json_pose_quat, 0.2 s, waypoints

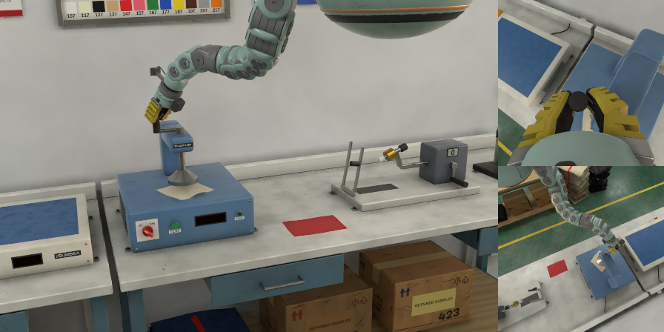R 726 -121 1175, 62 -9 -78, -13 -99 1, 18. Camera -294 1224 1520, 45 -85 -29, -89 -46 -3
{"arm": {"position": [0.726, -0.121, 1.175], "rotation": [0.025, 0.942, -0.058, 0.328], "gripper": 0.018}}

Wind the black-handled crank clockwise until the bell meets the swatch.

{"arm": {"position": [0.745, -0.150, 1.178], "rotation": [0.027, 0.941, -0.054, 0.334], "gripper": 0.003}}
